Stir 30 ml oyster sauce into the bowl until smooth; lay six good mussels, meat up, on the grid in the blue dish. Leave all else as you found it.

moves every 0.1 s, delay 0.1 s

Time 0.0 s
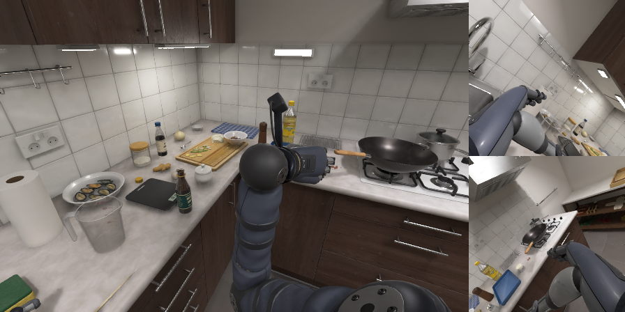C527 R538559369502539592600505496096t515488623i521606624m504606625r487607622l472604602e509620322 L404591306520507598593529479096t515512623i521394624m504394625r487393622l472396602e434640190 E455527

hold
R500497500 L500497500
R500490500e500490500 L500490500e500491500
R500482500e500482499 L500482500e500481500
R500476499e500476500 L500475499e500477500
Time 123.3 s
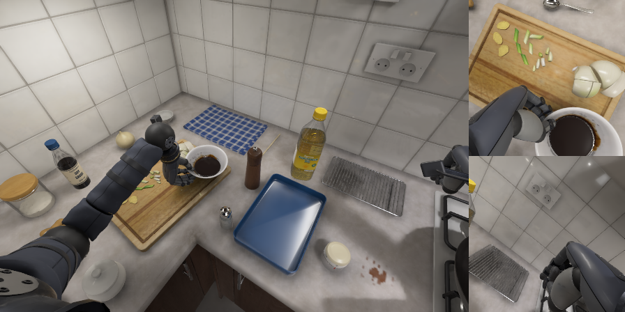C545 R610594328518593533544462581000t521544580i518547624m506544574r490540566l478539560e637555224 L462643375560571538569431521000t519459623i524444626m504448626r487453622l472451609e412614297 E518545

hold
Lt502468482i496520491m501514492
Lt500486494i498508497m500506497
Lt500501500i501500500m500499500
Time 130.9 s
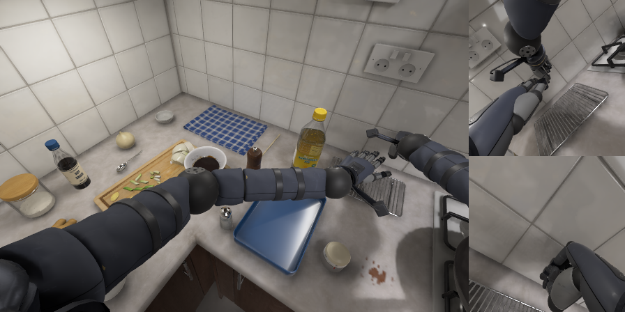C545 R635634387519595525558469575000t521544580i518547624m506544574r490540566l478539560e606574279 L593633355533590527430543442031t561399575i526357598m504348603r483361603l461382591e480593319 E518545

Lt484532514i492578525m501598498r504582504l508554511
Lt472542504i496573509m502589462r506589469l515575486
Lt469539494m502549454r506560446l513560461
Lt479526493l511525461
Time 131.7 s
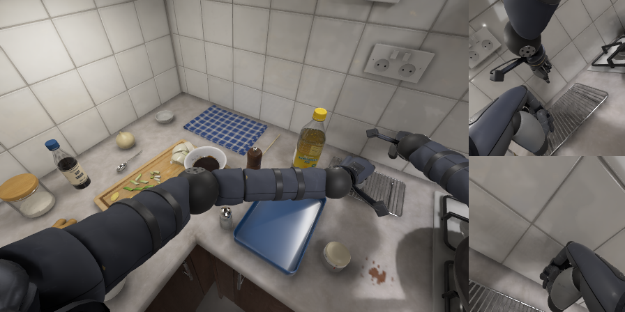C545 R635633387519595525558469575000t521544580i518547624m506544574r490540566l478539560e606574279 L593633355533590527430543442000t523456583i517451625m506456578r490460567l477462563e480593319 E518545

R500515500e500516500 L500515499t499500498e500516500
R500521500e500521500 L500520500e500521501
R500519500e501519500 L500518501e500519501
R500512500e501512500 L500512500e500512501
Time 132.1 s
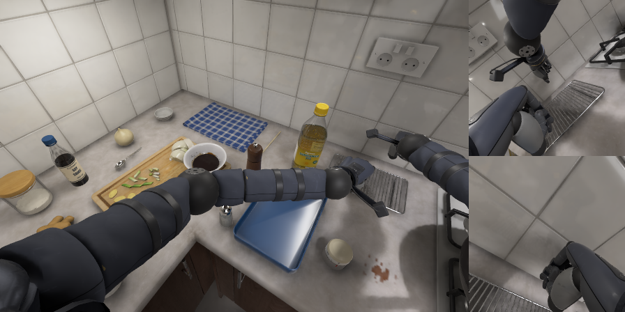C545 R635634387519595525558469575000t521544580i518547624m506544574r490540566l478539560e606574279 L593633355533590527430543442000t521456581i517452625m506457574r490460567l477461560e480593319 E518545

Le500505500
hold
hold
hold
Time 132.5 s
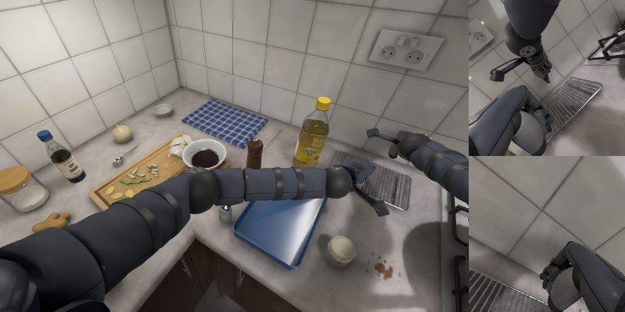C545 R635633387519595525558469575000t521544580i518547624m506544574r490540566l478539560e606573279 L593633355533590528430543442000t521455581i517452625m506457574r490460567l477461560e480593319 E518545

hold
R499508500500499500500 L499508502e501497501
R498515500500498499500 L498515504499500501500e501496501
R497519501500498499500 L497518505e502500499
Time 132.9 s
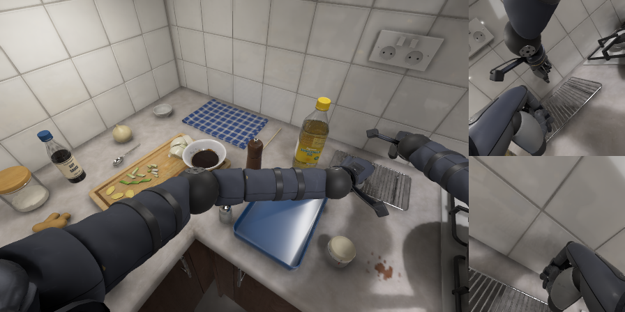C545 R635635387519595525558469575000t521544580i518547624m506544574r490540566l478539560e606574279 L593634355533590527430543442000t521455581i517452625m506457574r490460567l477461560e480593319 E518545

R498518502500498499500 L498519504e502504497
R498517501500498500500 L498518504500499500500
R499515499 L499516503
R499512499500499500500 L500512501
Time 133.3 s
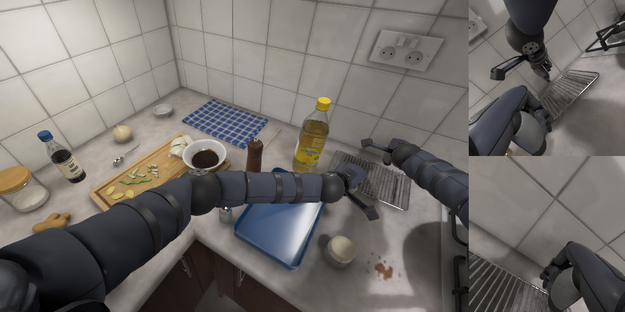C545 R634642387519595526555468577000t521544580i518547624m506544574r490540566l478539560e602578280 L592642357532591527430542442000t521455581i517452625m506457574r490460567l477461560e481594318 E518545

R499510499 L500510501
R498506498 L501507503
R497503495 L502504504
R500501492500501500500 L502501503
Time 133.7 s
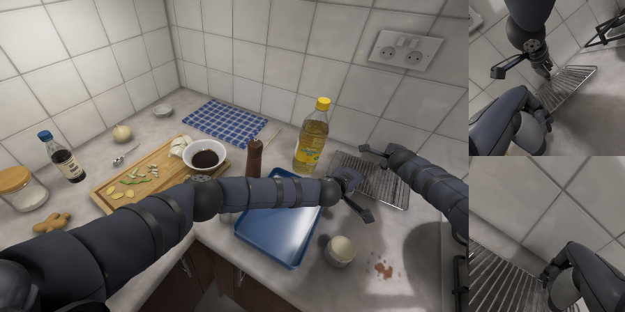C545 R634647387519595526555468578000t521544580i518547624m506544574r490540566l478539560e600581281 L592647358532591527431542441000t521455581i517452625m506457574r490460567l477461560e482596316 E518545

R502500491500502500500
R504500490500503501500 L500499501
R505500489499503501500 L498499501
R505500488499503501500
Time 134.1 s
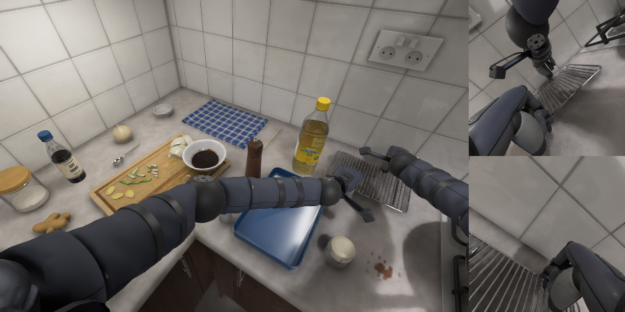C545 R634647384519595525557468576000t521544580i517548625m506544574r490540566l478539560e605580277 L593647358532591527431542441000t521455581i517452625m506457574r490460567l477461560e483596315 E518545

R506499486499503501500 L498500500
R507500483499504501500 L498500501
R507500480498505501500i499500500 L498500501499500501500
R506500478498506501500 L498500502
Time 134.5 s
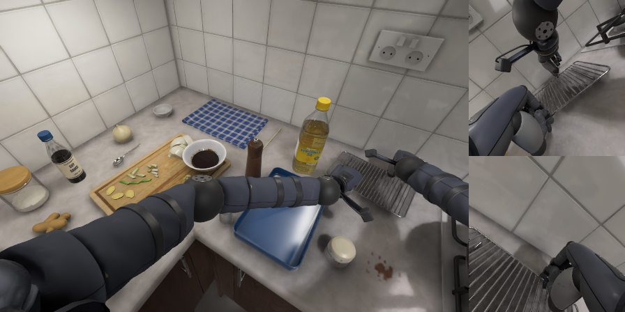C545 R637647378519595523561470573000t521544580i517548625m506544574r490540566l478539560e610580273 L592647359532591527431542441000t521455580i517452624m506457574r490460567l477461560e483596316 E518545

R506499475498507501500 L497500503
R505500473498507502500e517494482 L497500504
R503499472498507502500e516494482 L499499504500501500500
R501499471498508502500e514496483 L499500504
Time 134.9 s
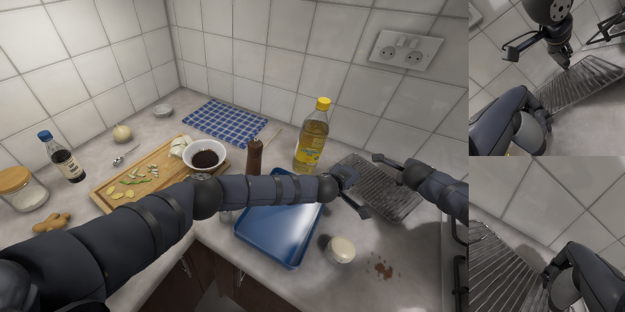C545 R639647367519596519568473568000t521544580i517549625m506544574r490540566l478539560e617578265 L591647360531591526430541441000t521455580i517452624m506457574r490460567l477461560e482595316 E518545

R499500471498508502500e513496481 L499500505
R497500472498508502500e511497484 L500500505
R495500473498507502500e510497484 L501499505
R493500475498507502500i500498499 L501499505
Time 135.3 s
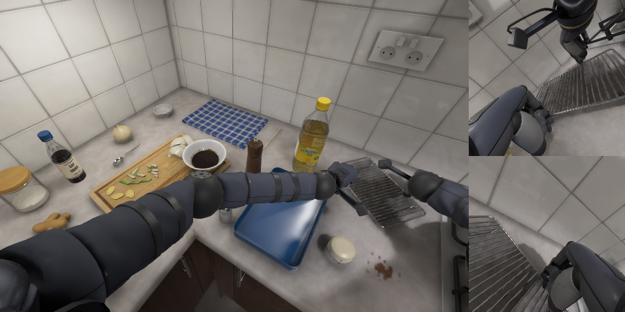C545 R639647355519597514576477560000t521544580i517549625m506544574r490540566l478539560e623577258 L591647362531591526430541442000t521455580i517452624m506457574r490460567l477461560e482594317 E518545

R492500477499507502500 L501499506
R492500480499506502500 L501500505
R492499482498505501500i499500500 L501500504
R491500485498505501500i499501501 L501500503
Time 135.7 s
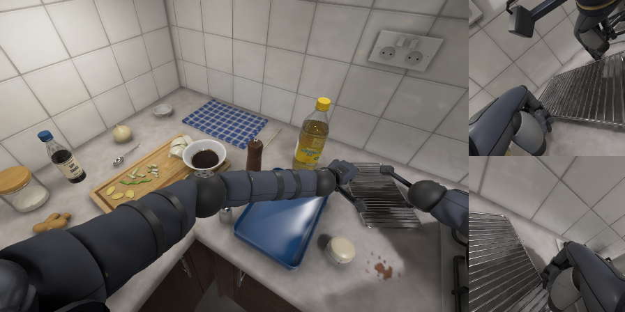C545 R636647345517598511583480553000t521544580i517548624m506544574r490540566l478539560e626576252 L591647364531591526430541442000t521455580i517452624m506457574r490460567l477461560e484593317 E518545

R492500487499504501500 L500500503
R493500489500503501500i500497499 L501500502
R493499491500503501500 L501500502
R494500493499503501500
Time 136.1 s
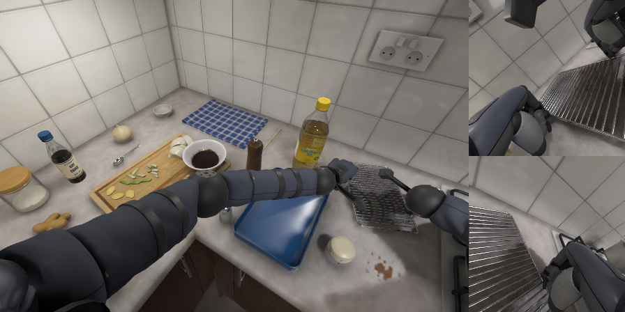C545 R633647339516598509586481548000t521544580i517548625m506544574r490540566l478539560e627577249 L592647366531591526430541442000t521455580i517452625m506457574r490460567l477461560e485593316 E518545

R495500494499502501500 L501500501
hold
hold
R499500500
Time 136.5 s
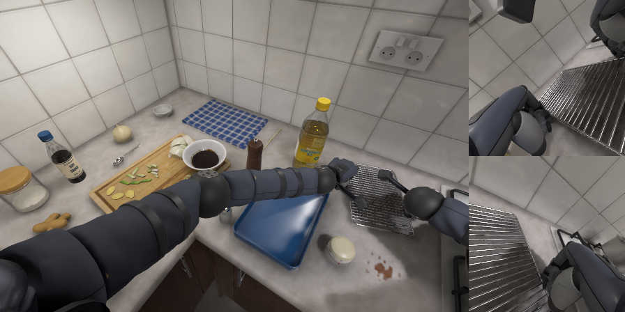C545 R631647336515599508587483545000t521544580i517547624m506544574r490540566l478539560e627577249 L592647366531591526430541442000t521455580i517452625m506457574r490460567l477461560e486592316 E518545

hold
hold
hold
Ri499500500 L499500500
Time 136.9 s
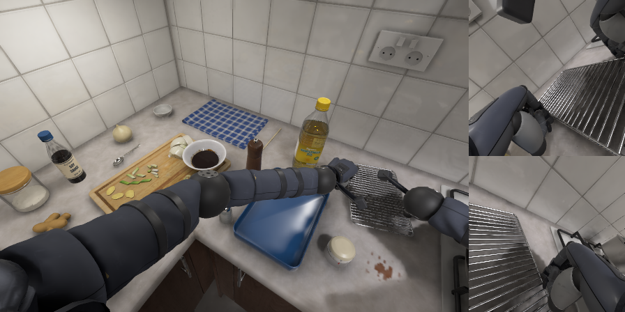C545 R631647336515599508587483545000t521544580i517547624m506544574r490540566l478539560e627577249 L592647366531591526430541442000t521455580i517452625m506457574r490460567l477461560e486592316 E518545

R499499500
Ri500501500 L499500499
hold
hold
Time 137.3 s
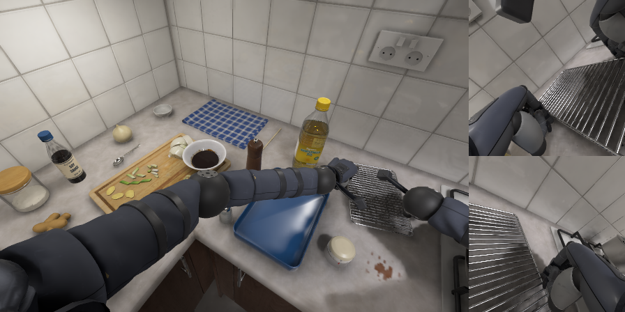C545 R631647336515599508587483545000t521544580i517547624m506544574r490540566l478539560e627577249 L592647366531591526430541442000t521455580i517452625m506457574r490460567l477461560e486592316 E518545

L500500500
R501497500i499502501e501495501 L499497500
R504492499 L496492501
R505484503 L495485500500501500500
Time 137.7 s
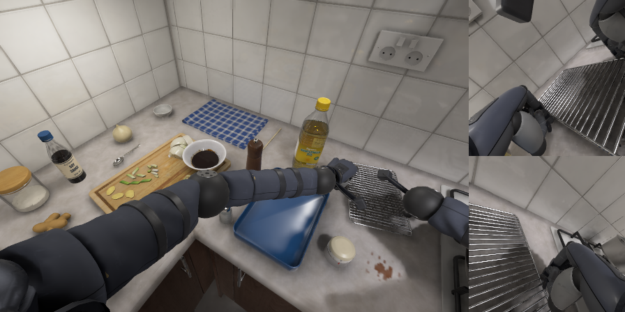C545 R631647336515599507587483545000t521544580i518546624m506544574r490540566l478539560e627576249 L592647366531591526430541442000t521455580i517452625m506457574r490460567l477461560e485592316 E518545

R505478510500498500500 L496480496500502501500
R504477525500494500500i500501500 L499481489500503501500
R505482542500490500500 L502489481500505501500e493494507
R504488552501487500500 L504495474501506501500e495496505
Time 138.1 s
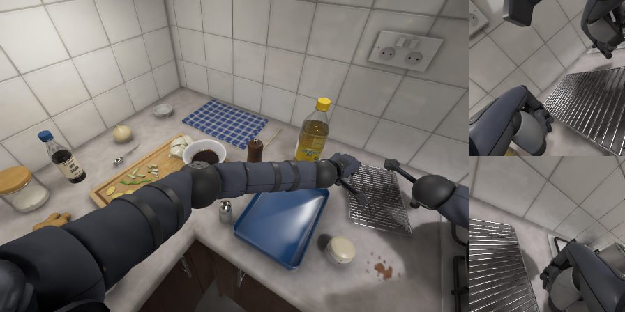C545 R633639341515598508586483549000t521544580i517547624m506544574r490540566l478539560e628573251 L590640364531592525428540443000t521455580i517452625m506457574r490460567l477461560e481590320 E518545

R502490555501485499500i500502501 L506496470501507502500e496498503
R499491553501483499500i500502501 L506496467501508502500e498500502
R495492548501482499500 L507496465501508502500e499500500
R492494542502482499500 L507495464501508502500e501498500
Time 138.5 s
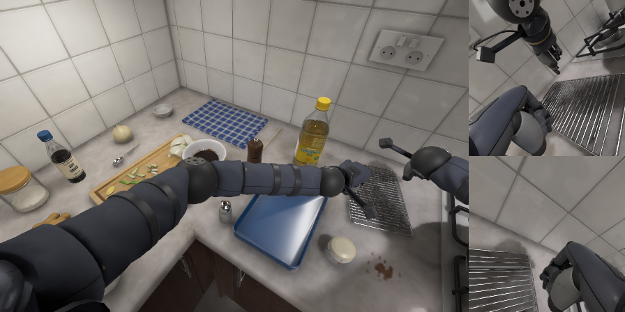C545 R634634363513598511573483566000t521544580i518547624m506544574r490540566l478539560e621572263 L593638352532592523422539452000t521455580i517452625m506457574r490460567l477461560e479589321 E518545

R489497536502482499500 L508496462501508502500e503498499
R487500529501482500500 L509496463501508502500e505499498
R485502524501482500500 L510496464501508501500e507498498
R485503518501483499500 L509496466501508501500
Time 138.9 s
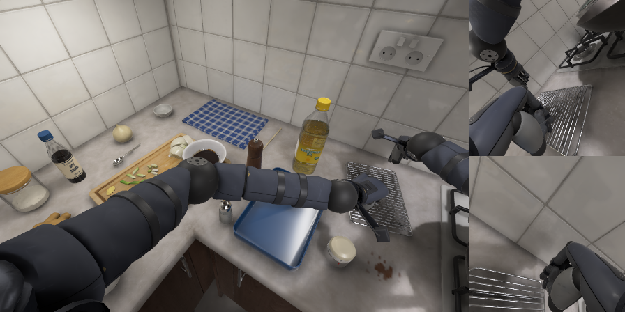C545 R630633379510598516554481582000t521544580i518547624m506544574r490540566l478539560e613572273 L596636336532592522416538462000t521455580i517452625m506457574r490460567l477461560e480588321 E518545

R485503513501485499500 L508496469501507502500
R488503509501488499500 L507497475500505501500
R491503505501491500500 L505498482500503501500
R495502503501495500500 L503499490500502501500
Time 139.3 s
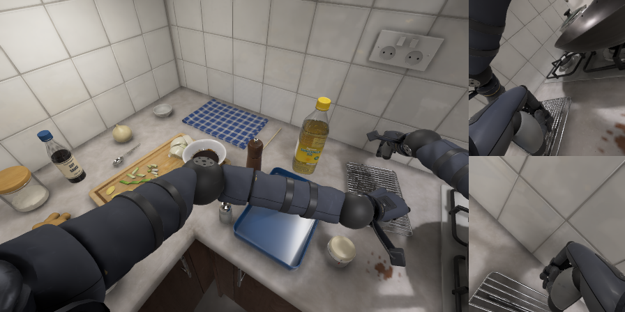C545 R624633386508598518536480591000t521544580i518547624m506544574r490540566l478539560e609573276 L599635324532593520412537470000t521455580i517452625m506457574r490460567l477461560e483587320 E518545

hold
R499500500
hold
L499500500
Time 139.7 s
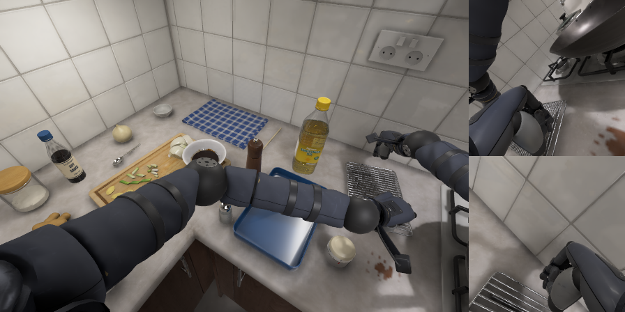C545 R622634387507598520530479593000t521544580i518547624m506544574r490540566l478539560e609574276 L600634320532593519411536472000t521455580i517452625m506457574r490460567l477461560e484587320 E518545

hold
hold
hold
R500500499
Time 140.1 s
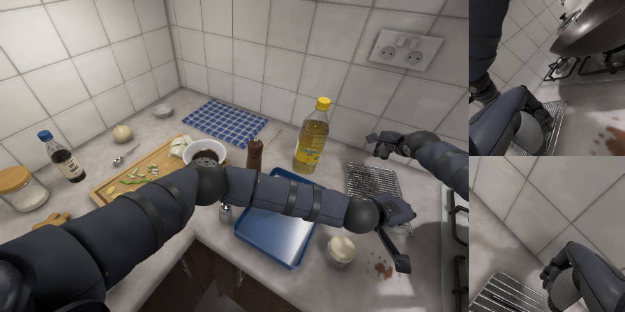C545 R622634387507598520530479593000t521544580i518547624m506544574r490540566l478539560e609574276 L600634321532593519411536472000t521455580i517452625m506457574r490460567l477461560e484587320 E518545

hold
hold
hold
R501511501 L501511501e499509495
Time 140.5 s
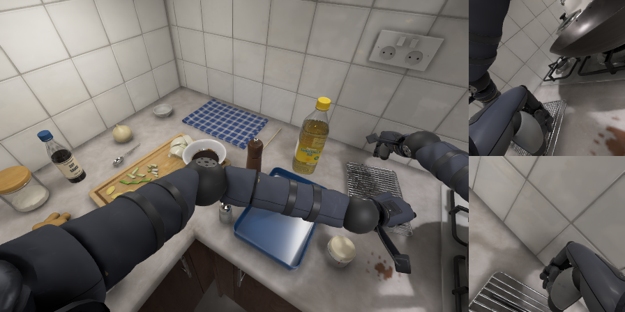C545 R622634386507598520530479593000t521544580i518547624m506544574r490540566l478539560e609574276 L600634321532593519411536472000t521455580i517452625m506457574r490460567l477461560e484587320 E518545

R502521501 L501521502500501500500e499520489
R501526501 L501526503e499521488
R501524500 L501523503e501514491
R500520499 L501519501e501510493
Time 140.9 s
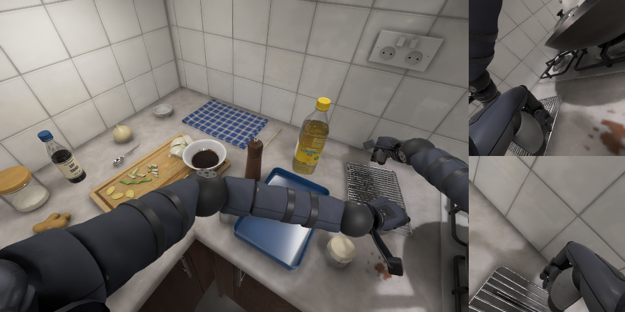C545 R623642387507598520530479593000t521544580i518547624m506544574r490540566l478539560e606577278 L601642321532593519411536473000t521455580i517452625m506457574r490460567l477461560e484593316 E518545

R501514499 L500514500e501508494
R500507500 L500508499e500504497
Le500501499
L500500500
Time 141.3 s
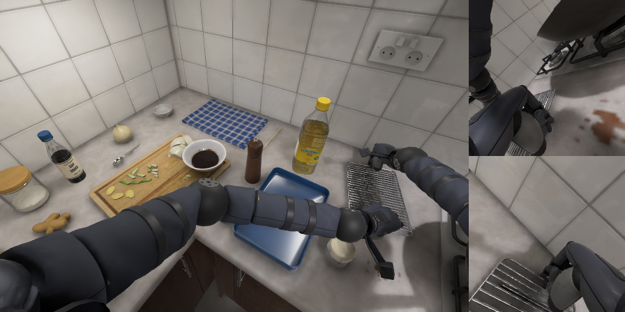C545 R623648387507598520530479593000t521544580i518548624m506544574r490540566l478539560e603581279 L601648322532593519411536473000t521455580i517452625m506457574r490460567l477461560e485596314 E518545

Ri499500500
hold
hold
hold
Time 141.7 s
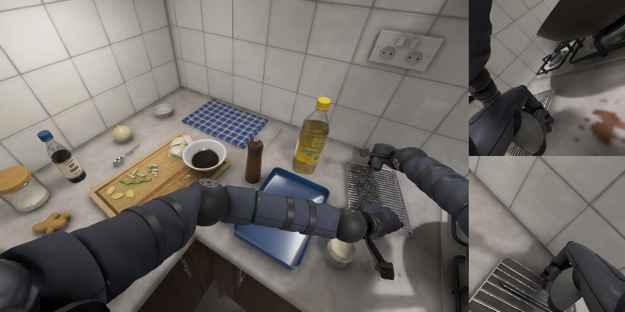C545 R623648387507598520530479593000t521544580i517548624m506544574r490540566l478539560e603581279 L601648322532593519411536473000t521455580i517452625m506457574r490460567l477461560e485597314 E518545

Ri500501500
hold
hold
R499500499 L501499501
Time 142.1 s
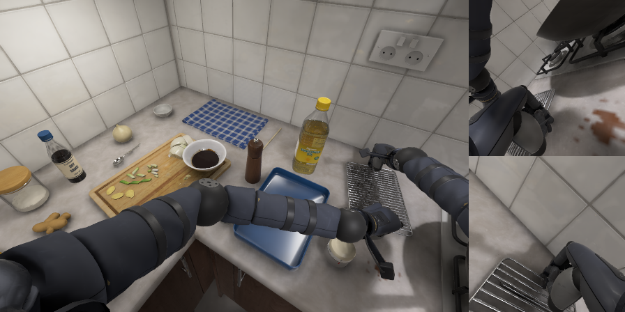C545 R623648387507598520530479593000t521544580i517547624m506544574r490540566l478539560e603581279 L601648322532593519411536473000t521455580i517452625m506457574r490460567l477461560e485597314 E518545

R498499497i499503501 L501499503
L501499503
R499500497i499503501 L501500503
hold
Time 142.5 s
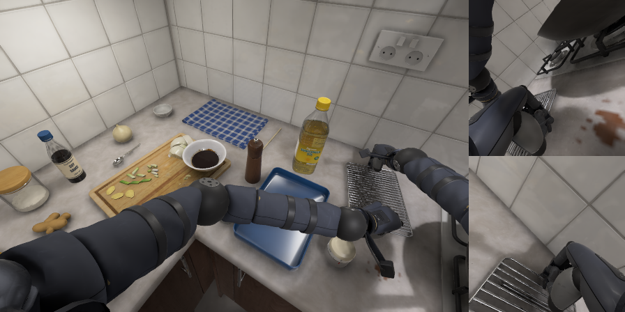C545 R623648386507598520530479593000t521544580i517548625m506544574r490540566l478539560e604580278 L601648322532593518411536473000t521455580i517452624m506457574r490460567l477461560e485596314 E518545

R499500498 L500500503
R499500498 L500500503
R499500498i500498499 L500500503
R499497498 L500497503
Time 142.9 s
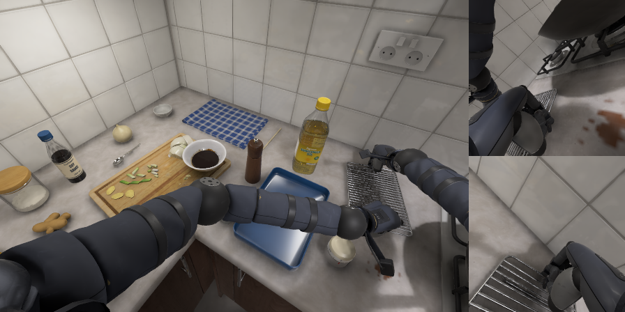C545 R622648385507598520530479593000t521544580i516552626m506544574r490540566l478539560e605580277 L602648323532593518411536473000t521456580i517454624m506457574r490460567l477461560e486596314 E518545

R500491497i501495498 L500491503i499497501
R499484497i501494498 L500483503i499495502
R498477497i501493498 L499477502i499493502
R497471496i501492498 L497471501
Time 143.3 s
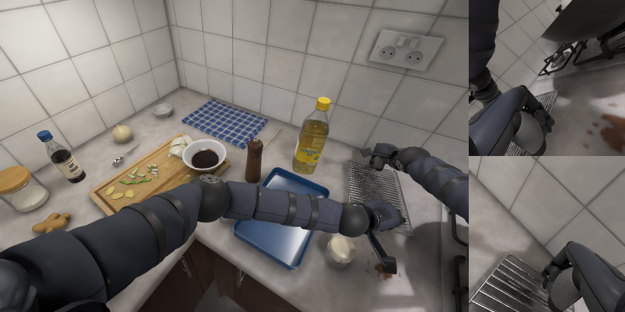C545 R622644384507598520530479593000t521544580i516553626m506544574r490540566l478539560e608579275 L602644323532593518411536473000t521456580i518457623m506457574r490460567l477461560e485594315 E518545

R496467494500501500500i501492497 L495467500
R492467489 L488467496500501500500
R485470483500501500500i502489496 L480471489
R479476477500502500500i502486495 L471476482500502500500i498493502
